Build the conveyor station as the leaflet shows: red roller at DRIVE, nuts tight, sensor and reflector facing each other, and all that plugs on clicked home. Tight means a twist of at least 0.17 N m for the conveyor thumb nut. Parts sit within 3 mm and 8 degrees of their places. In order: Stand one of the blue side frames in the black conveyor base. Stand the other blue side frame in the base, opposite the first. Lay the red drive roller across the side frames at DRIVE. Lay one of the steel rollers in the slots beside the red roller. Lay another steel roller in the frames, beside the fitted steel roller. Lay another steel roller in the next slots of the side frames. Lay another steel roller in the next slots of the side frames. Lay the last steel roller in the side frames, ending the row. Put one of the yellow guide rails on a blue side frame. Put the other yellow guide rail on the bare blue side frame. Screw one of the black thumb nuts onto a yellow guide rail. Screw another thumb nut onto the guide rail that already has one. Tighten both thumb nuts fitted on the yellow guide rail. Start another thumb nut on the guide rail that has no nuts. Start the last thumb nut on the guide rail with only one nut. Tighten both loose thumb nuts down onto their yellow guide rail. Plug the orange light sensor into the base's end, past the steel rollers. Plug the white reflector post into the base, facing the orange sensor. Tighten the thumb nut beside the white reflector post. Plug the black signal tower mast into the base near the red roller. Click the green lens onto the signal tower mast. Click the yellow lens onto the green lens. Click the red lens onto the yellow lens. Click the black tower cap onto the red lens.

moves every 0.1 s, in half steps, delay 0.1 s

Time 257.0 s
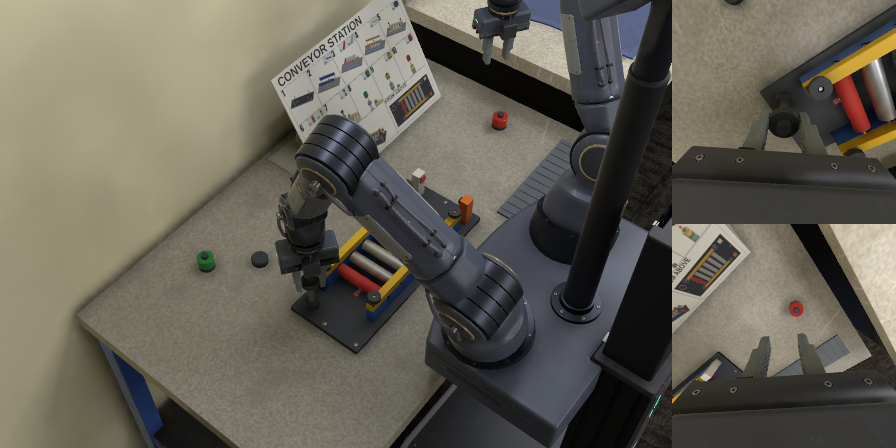C551 R578811617500600500596500529034e594707555 L477842489500600500597500524035e494716454

L502500498
hold
hold
hold
hold
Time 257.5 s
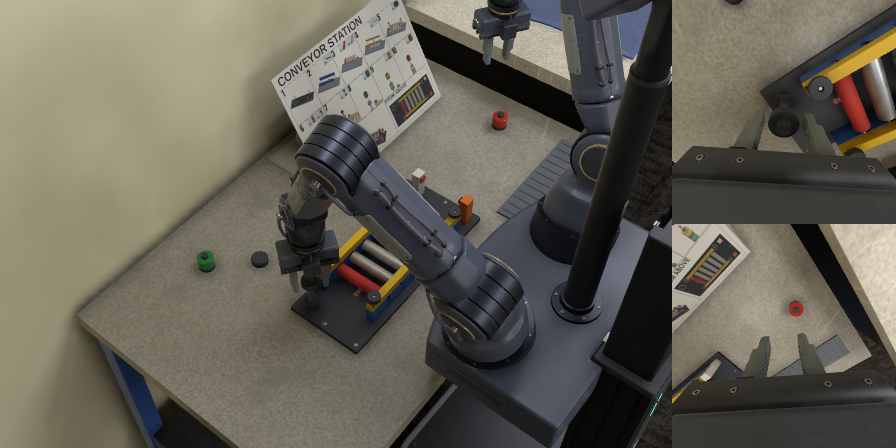C551 R577811617500600500596500529034e594707555 L477842489500600500597500524048e494716454

hold
L502466500
L498434500
L479428510500496500500
L454450522500492500506
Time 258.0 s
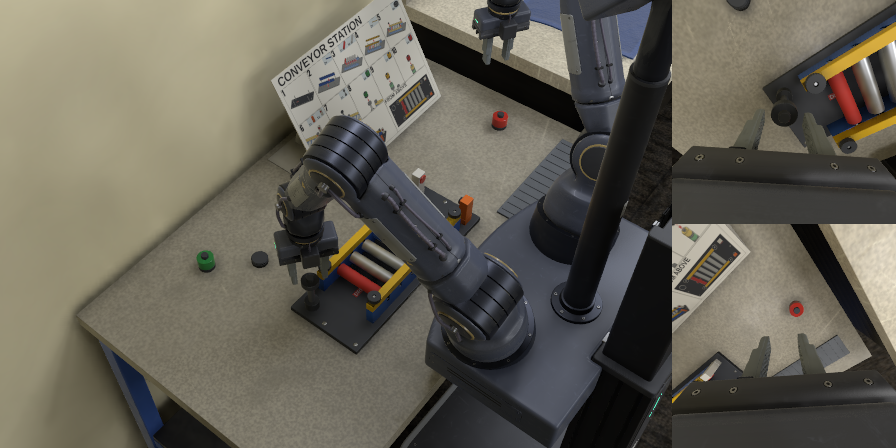C551 R578811617500600500596500529034e594707555 L476834490500600500597500524048e497712450

L431484534500490500500
L421516539500490500500
L413530541500488500500
L413530541500488500500
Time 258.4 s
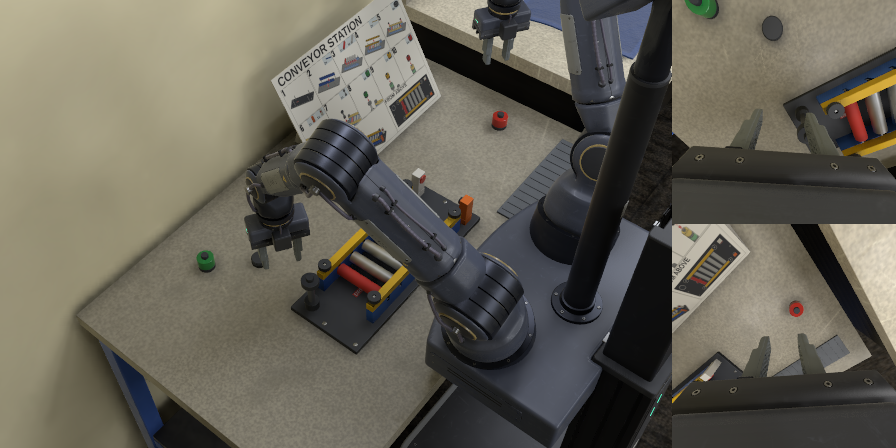C551 R577811617500600500596500529034e594707555 L461832497500600500595500531054e494715452

L411530542500488502500
L413530541502488502500
L415530539502488502500
L415530541500488500500
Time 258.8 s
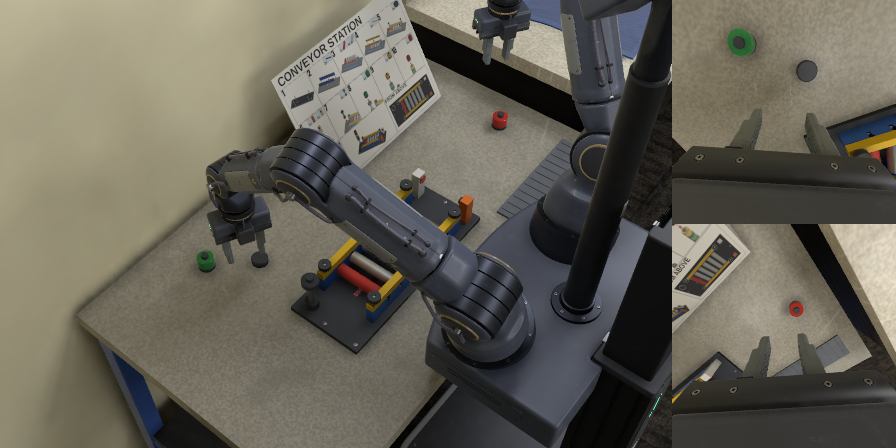C551 R577811617500600500596500529034e594707555 L442839506500600500592500540054e484728460

L417528541500490500500
L421528539500490502500
L436528529502492502500
L454526522502494502500
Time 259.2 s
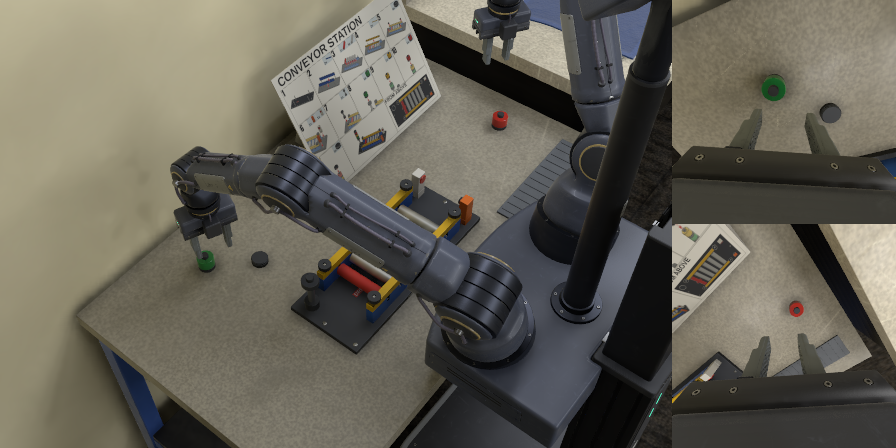C551 R577811617500600500596500529034e594707555 L425845515500600500588500547054e477745469

L475514512500496502500
hold
hold
hold
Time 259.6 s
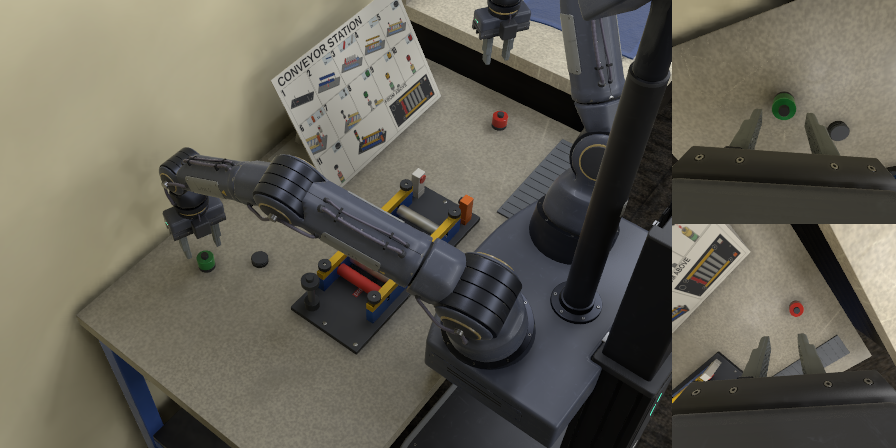C551 R577811617500600500596500529034e594707555 L420848517500600500587500549054e474754472

L502534498
L502568498
L502568498
L500536498
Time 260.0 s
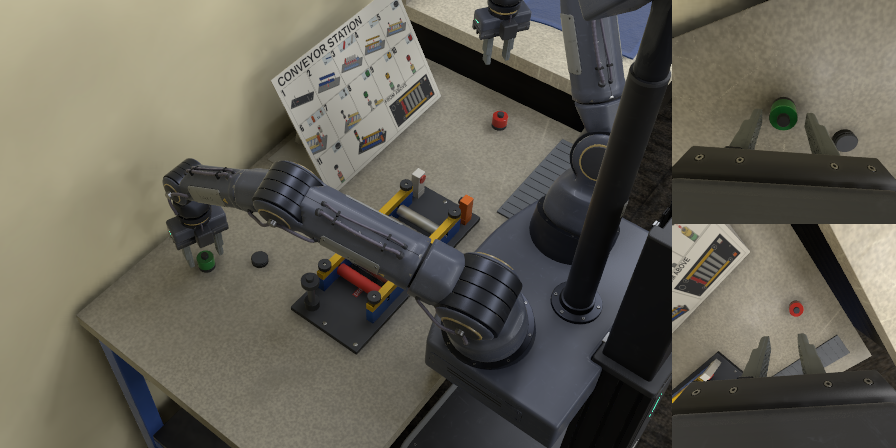C551 R577811617500600500596500529034e594707555 L421857517500600500587500549054e473758473

L502516498
hold
hold
L502498500500500500460
L502498500500500500460
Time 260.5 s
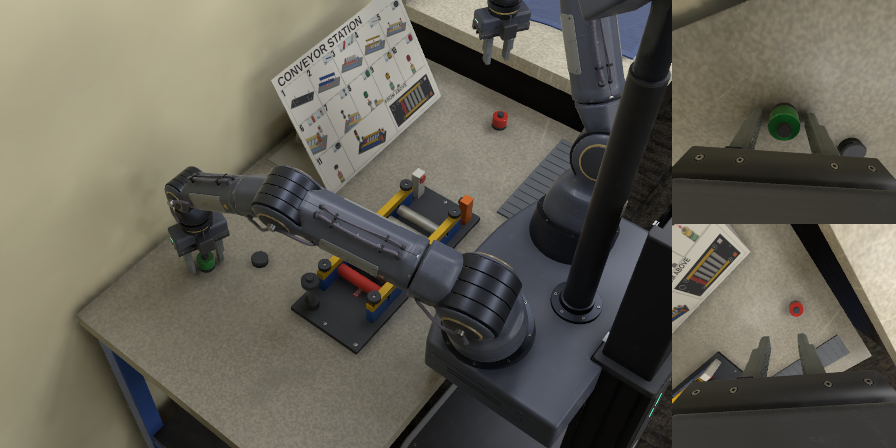C551 R577811617500600500596500529034e594707555 L421861517500600500587500549054e473762474

L502498498502500500460
hold
L500498498500500500462
L502498500
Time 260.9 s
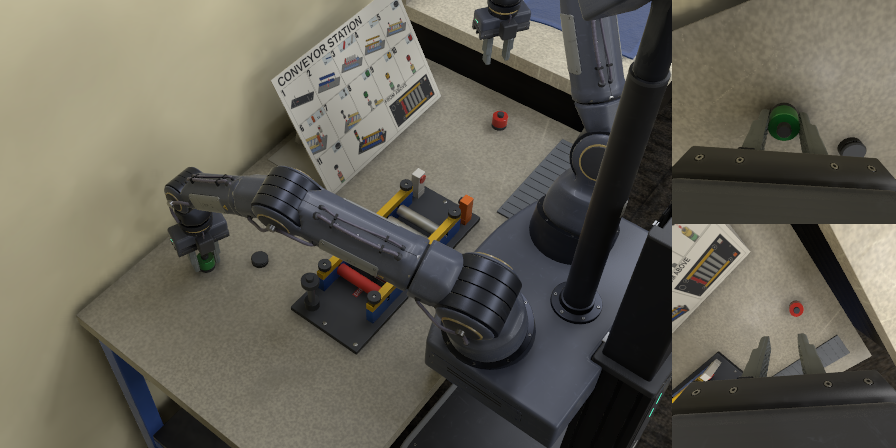C551 R577811617500600500596500529034e594707555 L421860517500600501587500549035e473761473

hold
hold
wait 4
L524476500
L550454502
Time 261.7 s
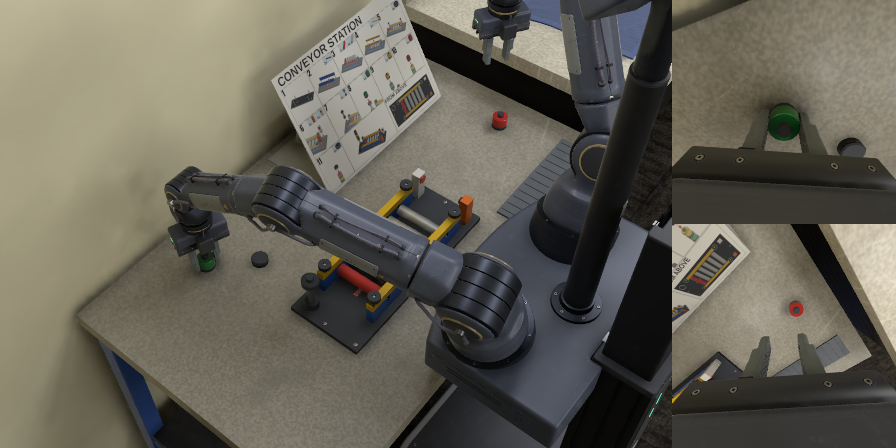C551 R577811617500600500596500529034e594707555 L421860517500600500587500549035e473762474

L572440502500502502500
L582442501500502500500
L589440503
L589440503
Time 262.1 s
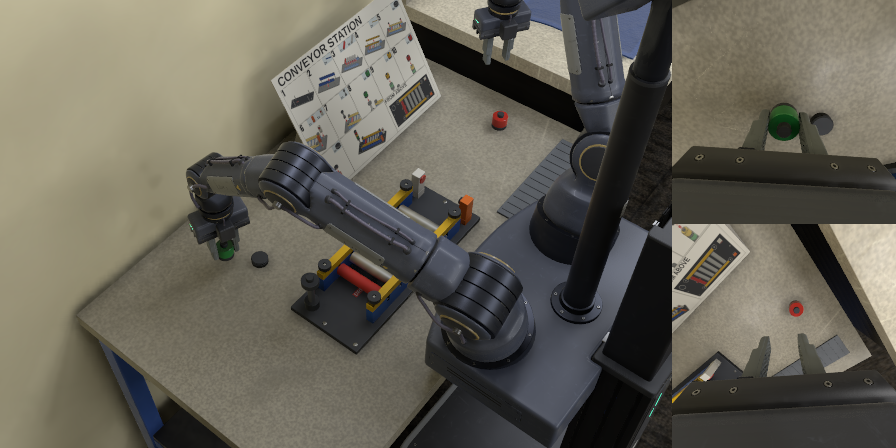C551 R578811617500600500596500529034e594707555 L434850518499600501588501548035e478744472

L591440502500502498500
L589442503
L585442505
L581444503
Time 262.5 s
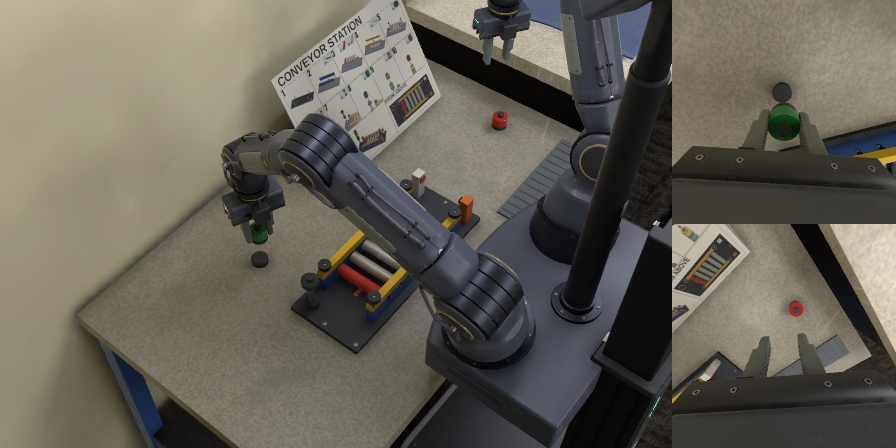C551 R578811617500600500596500529034e594707555 L452838519499600501588500547035e488728469

L568460502498502500500
L550476500
L526490500
hold
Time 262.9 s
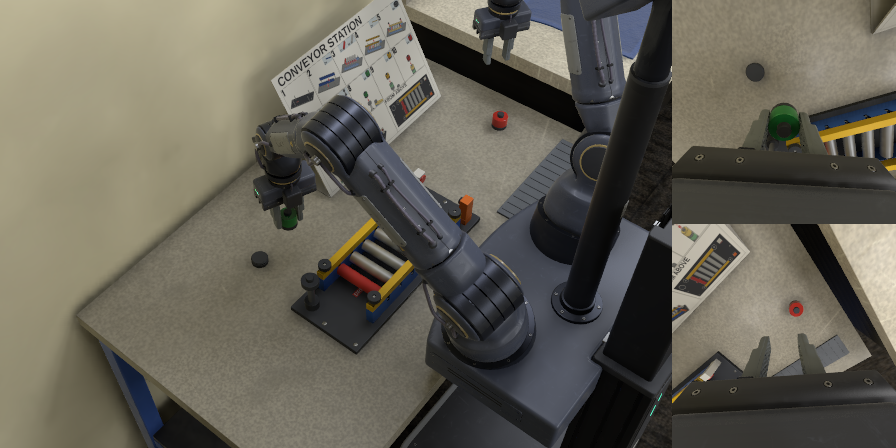C551 R578811617500600500596500529034e594707555 L467829520499600500589501546035e496719468

hold
L500498498
B499500500
B492504500
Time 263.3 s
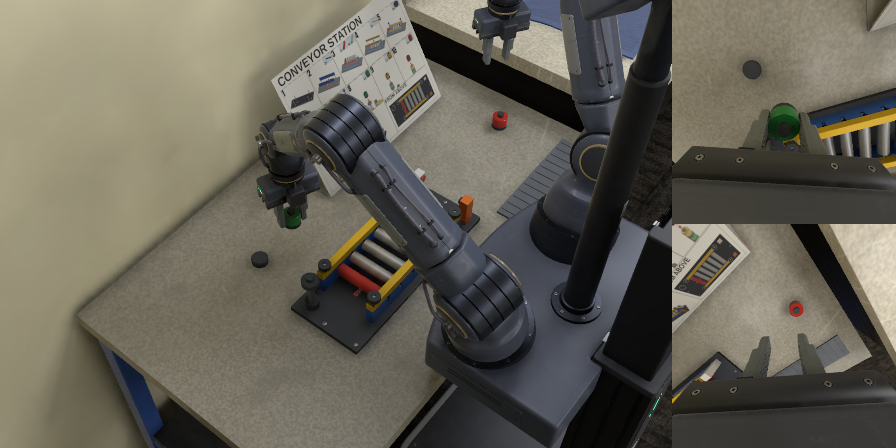C551 R577811617500600500596500529034e594707555 L468829520499600500589501546035e496719467

B479512500
L503498494502500500500 B465519500
L503496490 B456523500
B455524500
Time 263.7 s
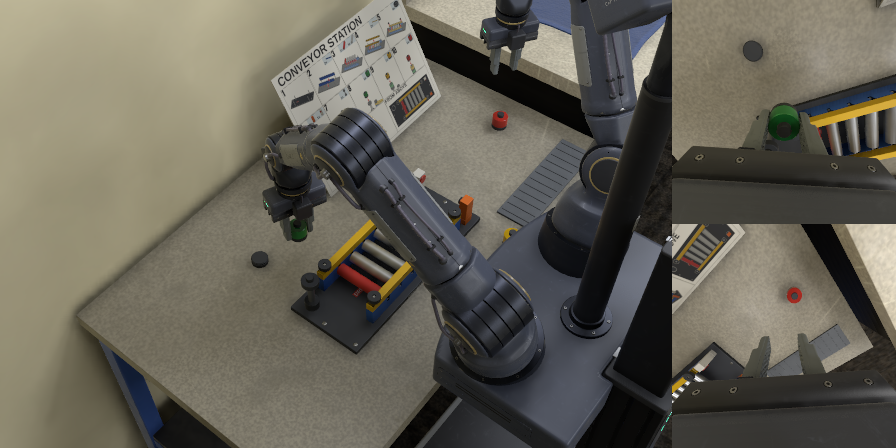C551 R582811606500600500596500529034e598707546 L472829509500600500589500546035e500718459

B461522500
B471516500
B485508500
hold
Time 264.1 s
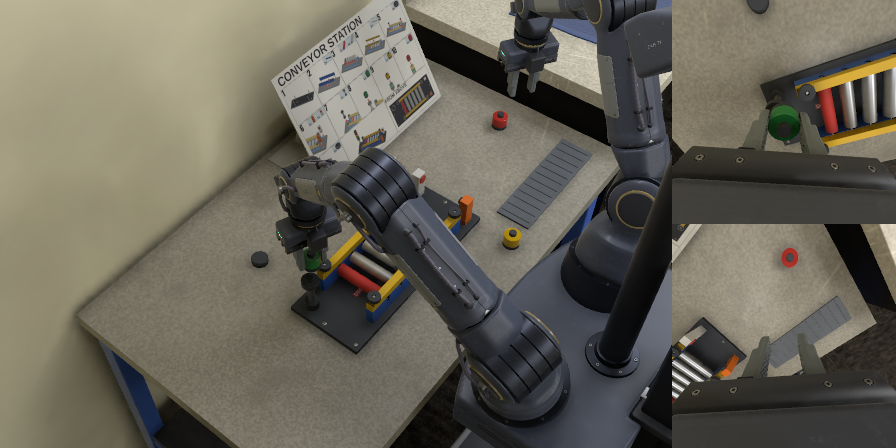C551 R588811590500600501596500529034e604707529 L478829492500600501589500546035e506719441

hold
hold
hold
hold
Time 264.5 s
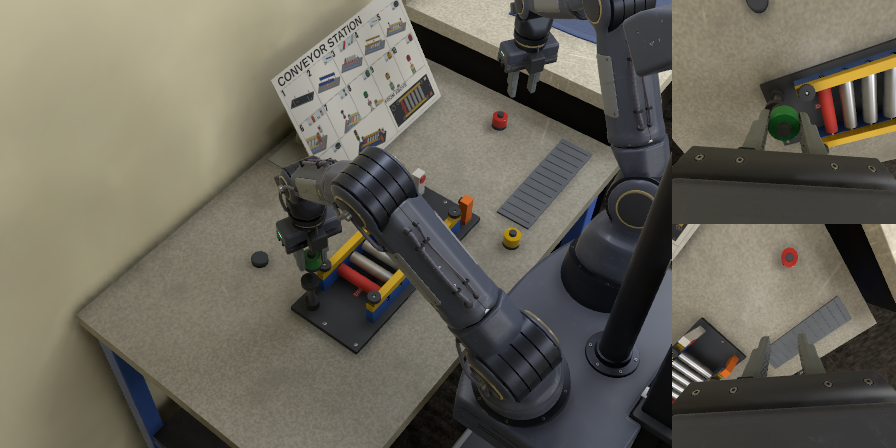C551 R588812591500600500596500529034e604707528 L478829493500600500589500546035e507719441

hold
hold
L495502486500498500500
L492506475500496500500
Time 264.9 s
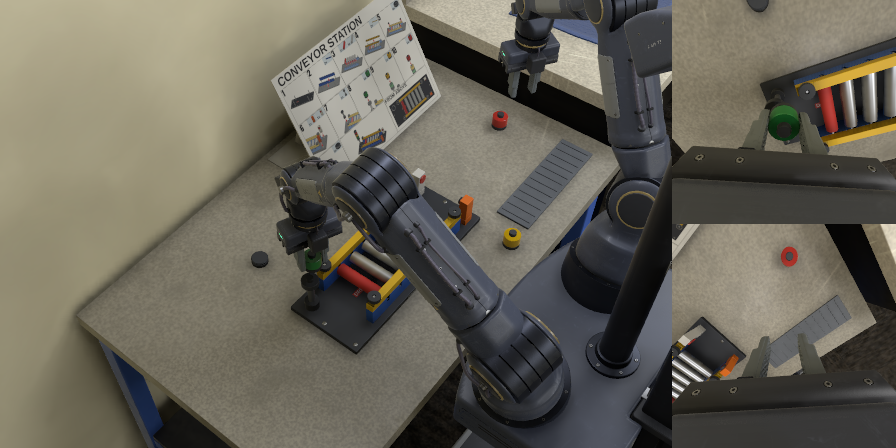C551 R588811591500600500596500529034e605707528 L478829493500600500589500546035e507719440

L494514478500496500500
L497522490
L500524498
L502522498
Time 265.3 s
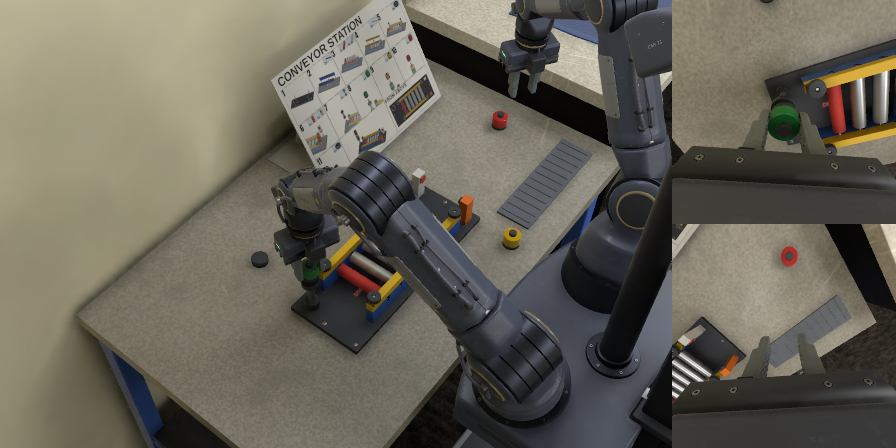C551 R588811590500600500596500529034e605707528 L477833489500600500588500548035e506719440

L502510498
hold
hold
L502506500
L502514500
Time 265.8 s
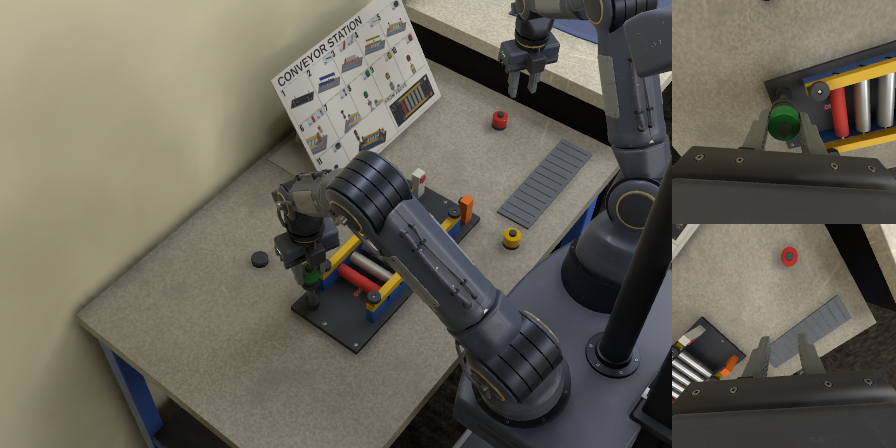C551 R588811591500600500596500529034e605707528 L477835489500600500588500548035e505721441

L502518500
L502524498
L502524500
hold
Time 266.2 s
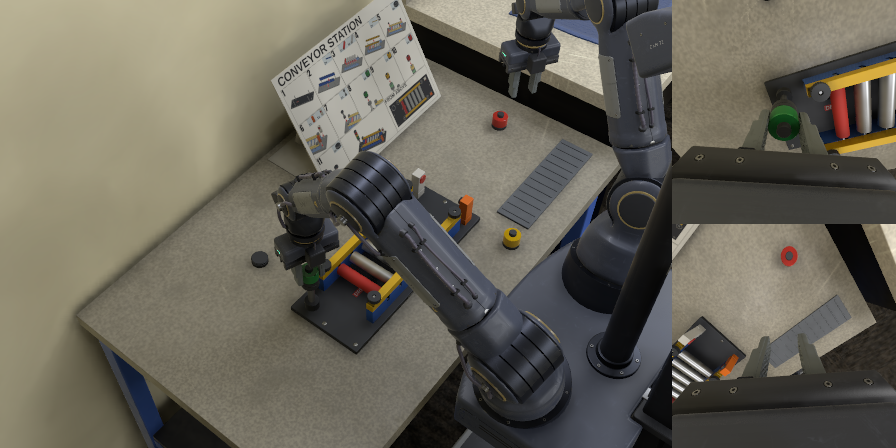C551 R588811590500600500596500529034e604707528 L477836489499600500587500548035e504721441

hold
L504516500
L504508500
L504500500
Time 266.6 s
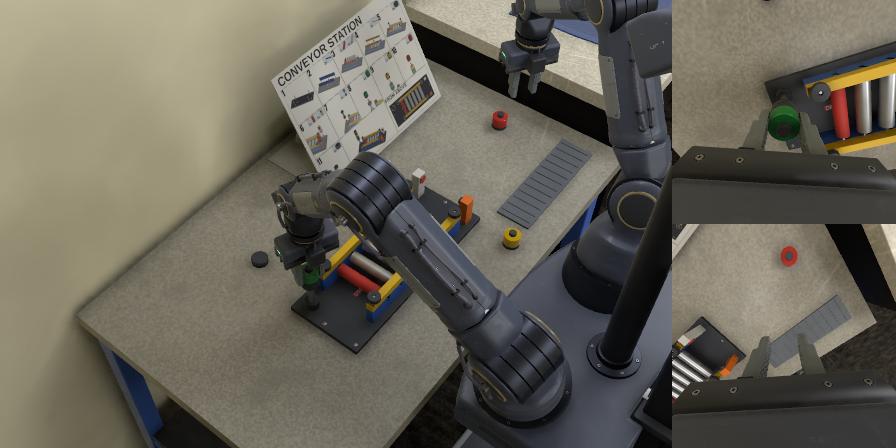C551 R588811590500600500596500529034e604707528 L477836489499600500587501548035e505721442

L504494500
L504492500
hold
hold
hold
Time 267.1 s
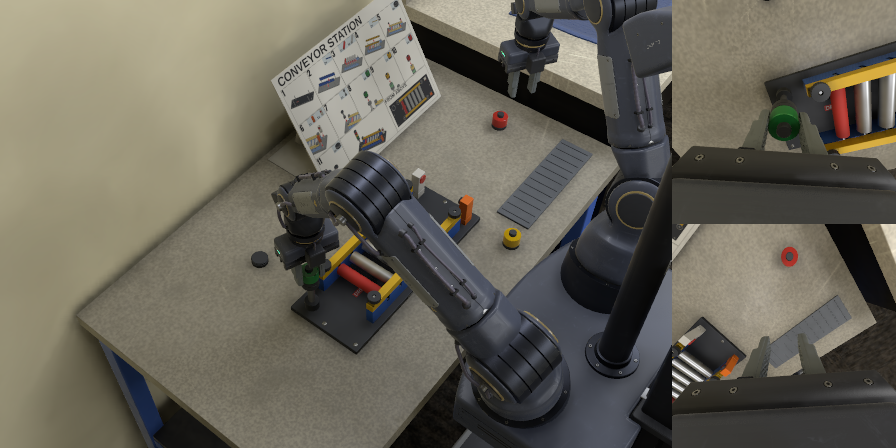C551 R588811591500600500596500529034e605707528 L477836489499600500587500548035e505721441

L504496500
L504498500500500500513
hold
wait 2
L502500500
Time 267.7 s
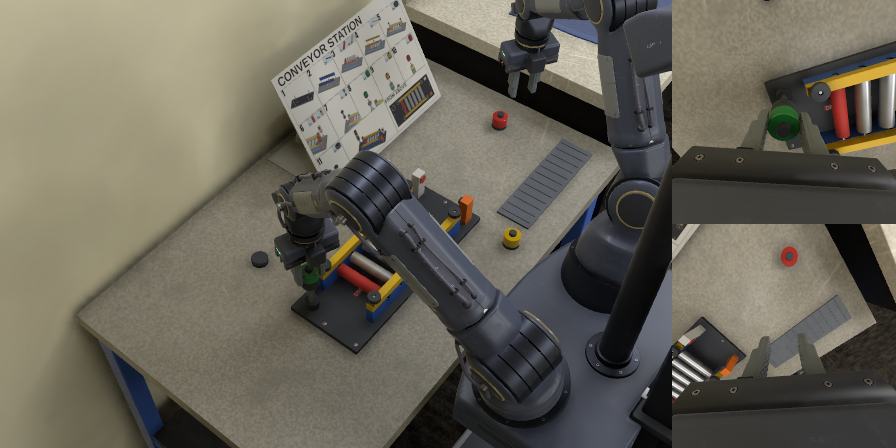C551 R588811590500600500596500529034e605707528 L477836489499600500587500548045e505721441

L500500498
hold
hold
hold
R498508472500488500500 L500464498
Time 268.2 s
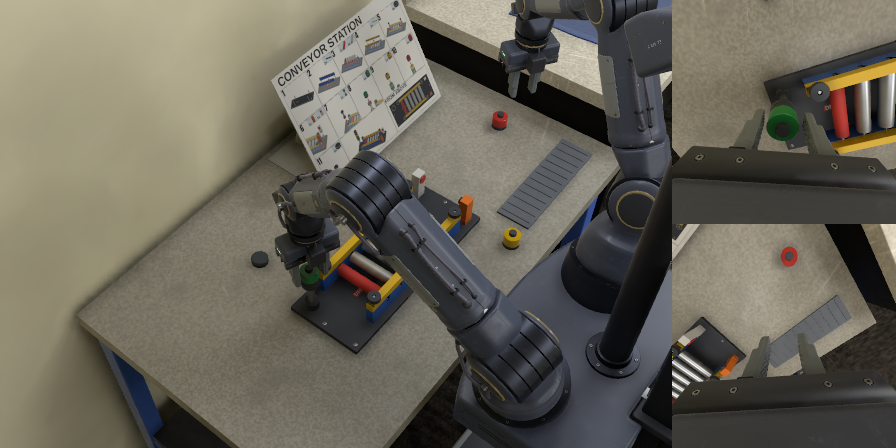C551 R588811591500600500596500529034e605707528 L477836489499600500587500548048e505721441

R495520444500476500500 L501430494
R494532424500468500500 L502416474
R493540420500466500520 L501428446
R491544420500464500500 L499452420
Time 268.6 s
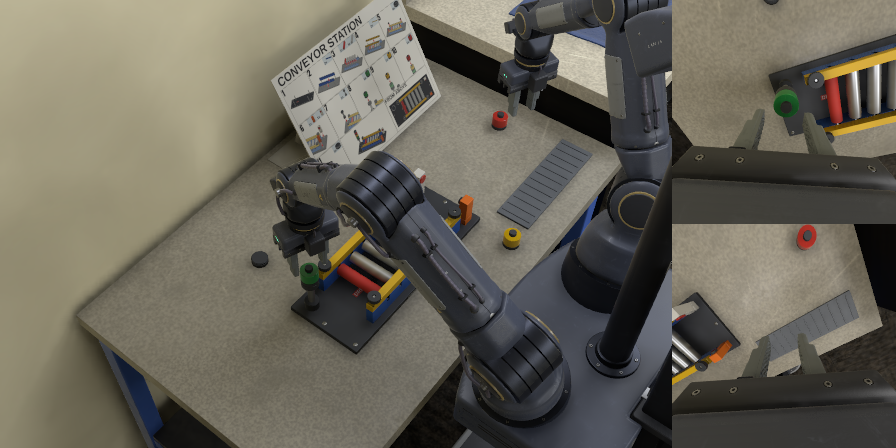C551 R587817579500600500589500545034e607705525 L477822486499600500588501548048e509715435

R491544420500464500500 L500474404
R491544420500464500500 L501482396
R493544420500464500500 L501484394
R493546418500462500500 L501484392
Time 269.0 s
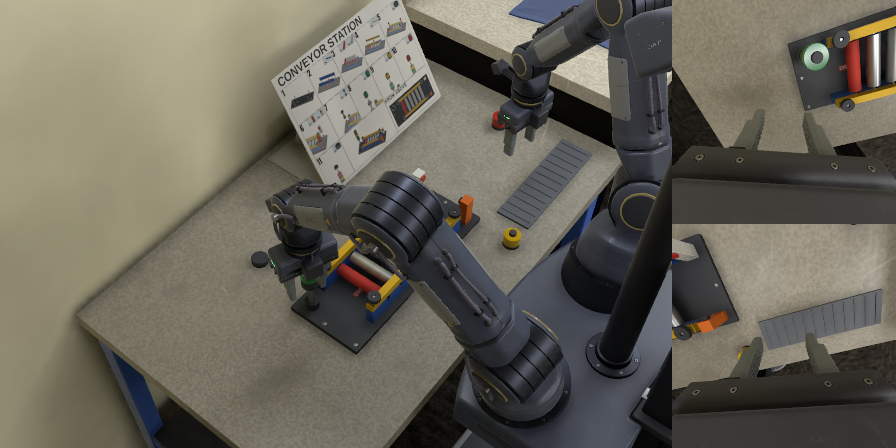C551 R585827563500600500574500567054e608704523 L477816466499600501587500548048e514708420

R493546420500462500500 L501484392
R493546420500464500500 L501482394
R493546420500464500500 L501484394
R493544422498464500500 L501484398
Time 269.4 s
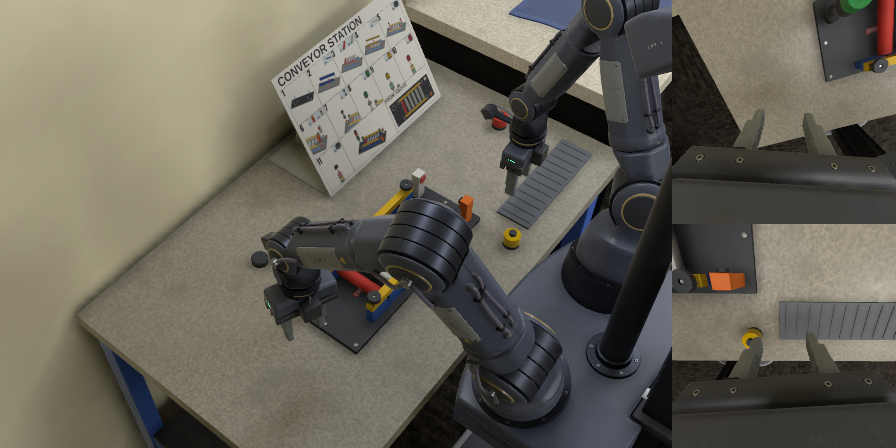C551 R583837546500600501553499585054e603705523 L477813443499600501587500548048e521704405

R492544424498464500500 L502486402
R494542434500470502500 L503492419
R496536452500478502500 L503500444
R500522474500488500500 L501502470
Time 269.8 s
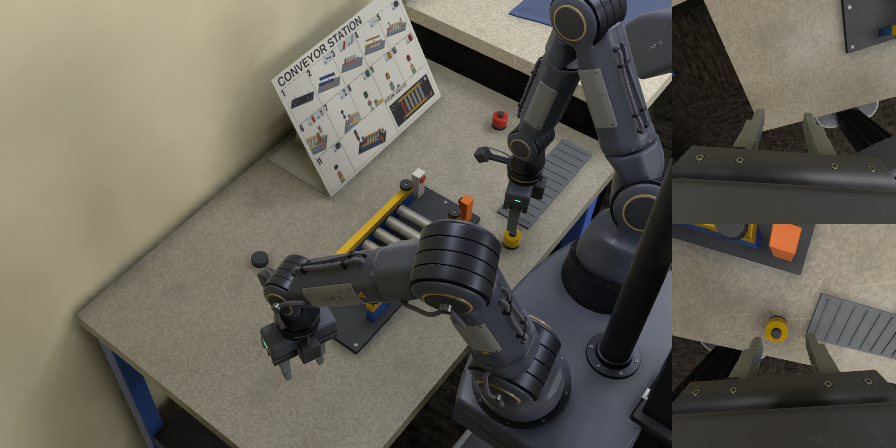C551 R581846531500600500531500595054e592709524 L477811425499600501588500548048e529702396

hold
hold
hold
hold
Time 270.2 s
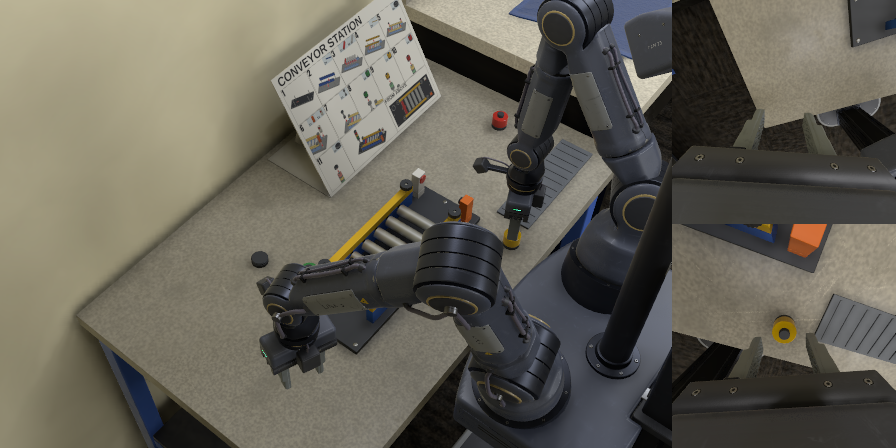C551 R581848529500600500528500596054e587711524 L477811422499600500587500548048e530702395

hold
R502500502
hold
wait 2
R500536500
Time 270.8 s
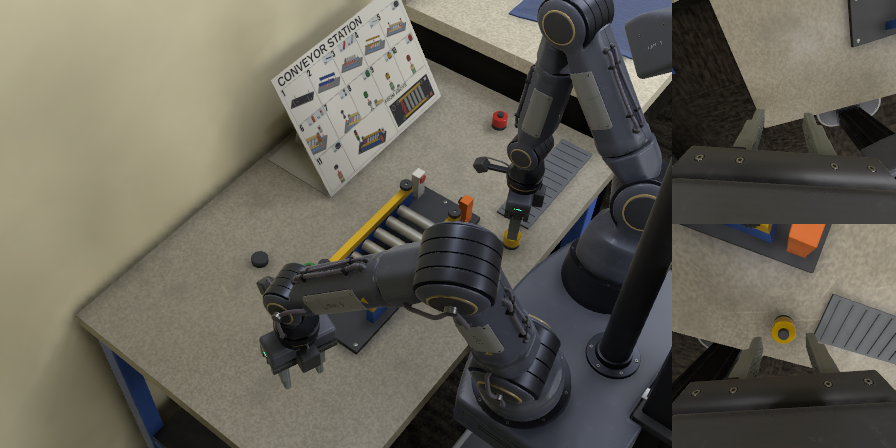C551 R581848529500600500528500596054e587712524 L477811422499600500587500548048e530702395

R500568500
R502566500498500500500
R502538498
R502514498
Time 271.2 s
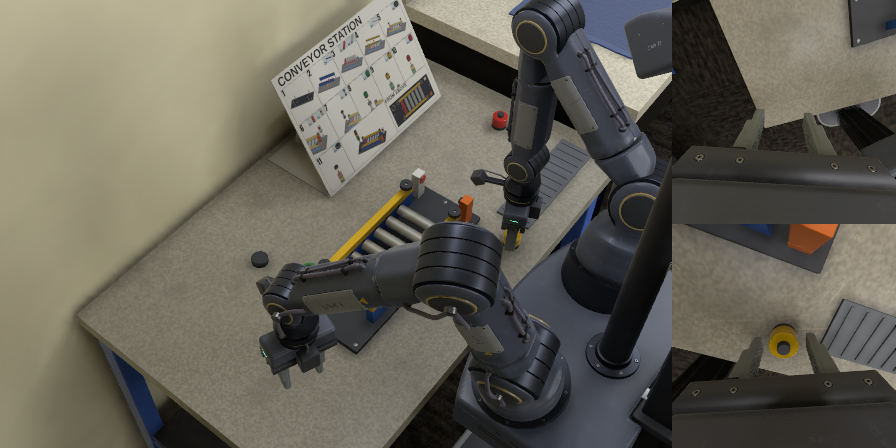C551 R581858529501600500528500596054e578722531 L477812422499600500587500548048e530702395

R502504498
hold
R502500500500500500460
R502498500500500500460
R502498500500500500460
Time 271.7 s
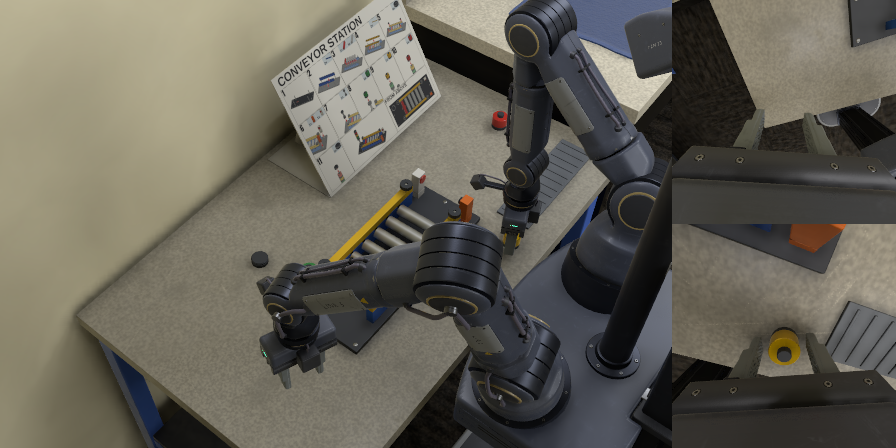C551 R581861529500600500528500596054e577724533 L477811422499600500587500548048e530702395

hold
R502500500500500500462
hold
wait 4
R502462500
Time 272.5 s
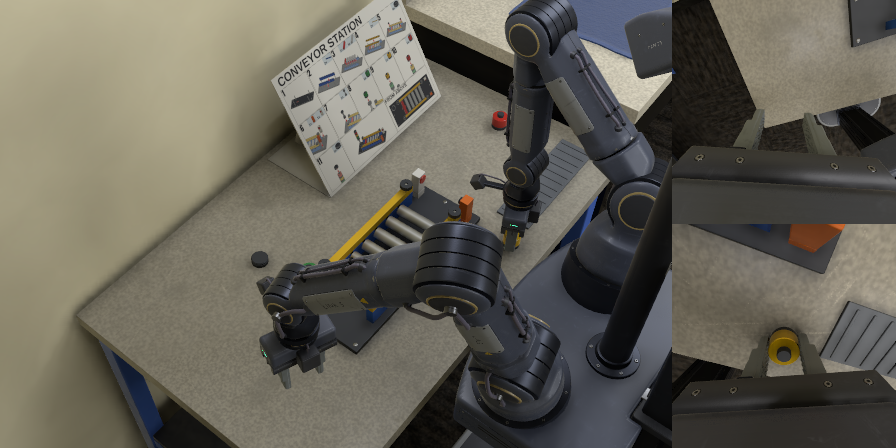C551 R581860529500600500528500596035e577724533 L477811422499600500587500548048e530702395

R500426500
R490406495
R475406488
R444424477
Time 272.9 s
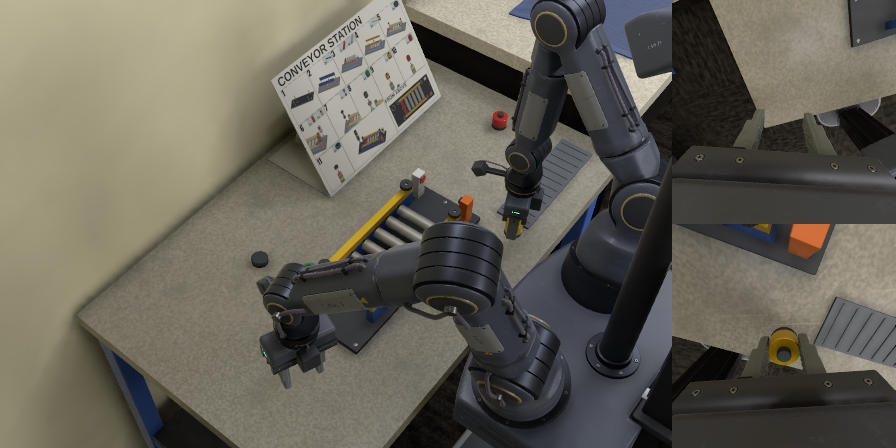C551 R580848529500600500528500596035e587712525 L477811422499600500587500548048e530702395

R417450467
R402470462
R398476460
R402480460e462506453
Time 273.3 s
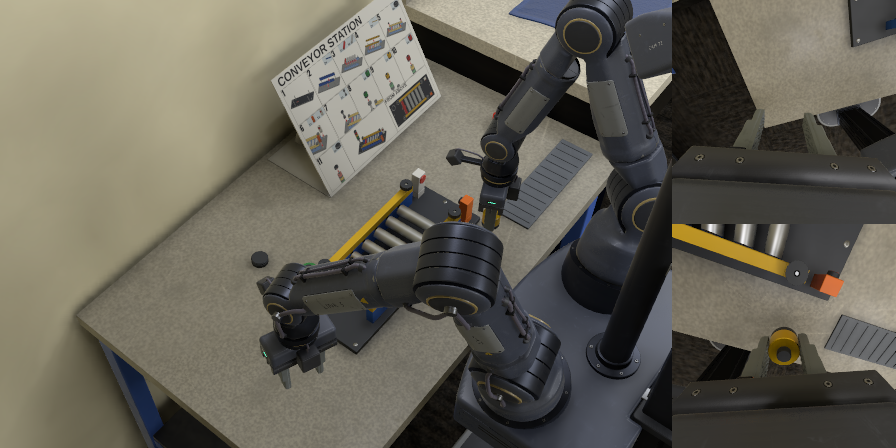C551 R564836523501600500528500596035e590705510 L477811422499600500587500548048e530702395

R402480460
R400478460
R400478460
R400480460
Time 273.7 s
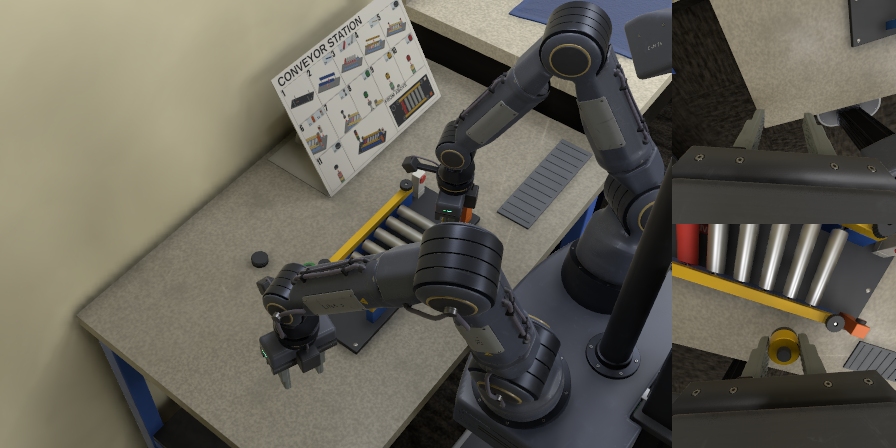C551 R543832515501600500528500596035e582707501 L477811422499600500587501548048e530702395

R402480462
R400480460
R400480460
R400480462
